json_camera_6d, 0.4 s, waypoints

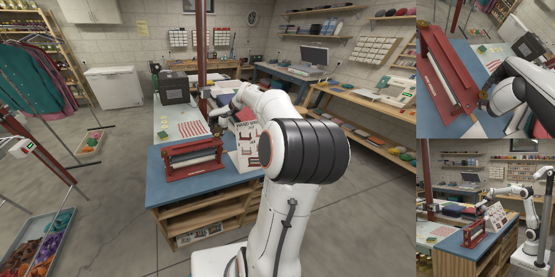R 50 -27 795, -1 79 61, -75 -41 52, 12, tips 22 42 176, 22 87 178, 9 64 89, -15 61 79, -31 60 72. Base. Camera 676, 0 -78 -62
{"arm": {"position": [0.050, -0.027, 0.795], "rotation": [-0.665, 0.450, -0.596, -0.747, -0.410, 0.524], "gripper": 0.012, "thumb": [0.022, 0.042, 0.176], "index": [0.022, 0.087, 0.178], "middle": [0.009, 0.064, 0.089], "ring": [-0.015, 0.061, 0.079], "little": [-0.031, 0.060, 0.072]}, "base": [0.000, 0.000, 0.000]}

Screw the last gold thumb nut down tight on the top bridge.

{"arm": {"position": [0.049, -0.027, 0.794], "rotation": [-0.884, 0.284, -0.372, -0.468, -0.549, 0.693], "gripper": 0.000, "thumb": [0.024, 0.057, 0.172], "index": [0.024, 0.073, 0.173], "middle": [0.009, 0.064, 0.089], "ring": [-0.015, 0.062, 0.079], "little": [-0.030, 0.059, 0.072]}, "base": [0.000, 0.000, 0.000]}
